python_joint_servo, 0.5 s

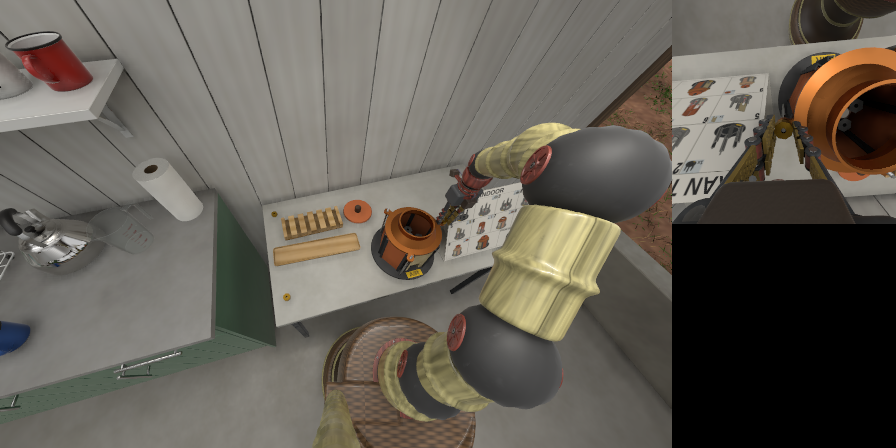R joints 23 10 31 92 1 47 142, 538 -212 210, 1 1 -100, -25 97 1, 27. Torso joints 186. Base. Camera 46 191 924, 54 2 -84, 3 -100 0
arm.servo_j([0.402, 0.170, 0.537, 1.613, 0.014, 0.816, 2.482])
arm.gripper.move(0.027)
torso.move(0.186)
base.move(0.000, 0.000, 0.000)

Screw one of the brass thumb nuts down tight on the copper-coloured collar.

arm.servo_j([0.400, 0.168, 0.539, 1.612, 0.014, 0.815, 1.870])
arm.gripper.move(0.042)
